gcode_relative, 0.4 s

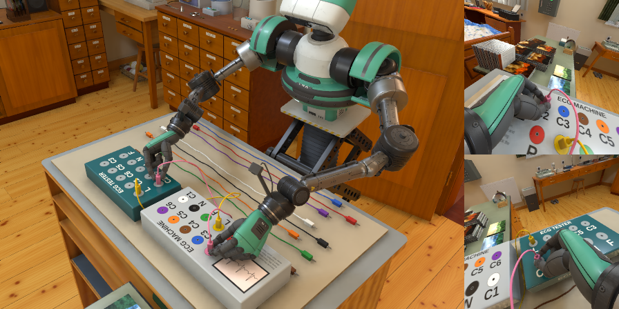R 697 -78 906, 45 57 -69, 78 -62 -1, 0, tips 16 35 123, 16 56 125, 7 45 62, -10 43 56, -22 42 51. L 770 238 905, 41 -63 -66, -85 -53 -2, 0, tips 22 -38 124, 16 -59 125, 7 -45 63, -10 -43 56, -22 -41 51. Camera 1235 737 1613, -60 -58 -55, -70 71 2

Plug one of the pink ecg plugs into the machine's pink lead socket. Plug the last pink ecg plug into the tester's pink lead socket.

T1 G91 G1 X-0.2 Y-0.3 Z-0.4
T1 M100 (thumb) 1.3 0.0 0.0
T2 G91 G1 X-0.5 Y2.8 Z20.9
